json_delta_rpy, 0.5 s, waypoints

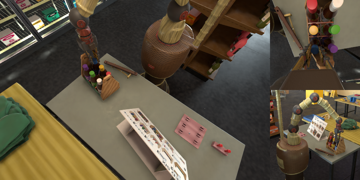R 514 -273 179, -1 -1 -100, 99 -15 -1, 29. Base. Camera 795 222 812, -39 -22 -89, -60 79 6

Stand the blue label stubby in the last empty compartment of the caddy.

{"arm": {"position": {"x": -2.3, "y": 0.4, "z": -3.5}, "rotation": {"roll": 0.3, "pitch": -0.3, "yaw": 0.7}, "grip": 0.35}, "base": {"forward": -0.1, "left": -0.2, "turn_left": 0.0}}
